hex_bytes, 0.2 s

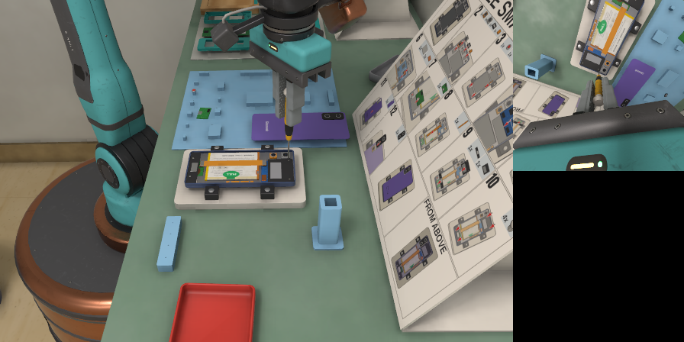R 31 388 563, 0 100 0, -58 0 82, 15. Camera 1364, -2 66 75, 100 3 0

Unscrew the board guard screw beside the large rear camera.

8067F68007FC7FE2D1FFF
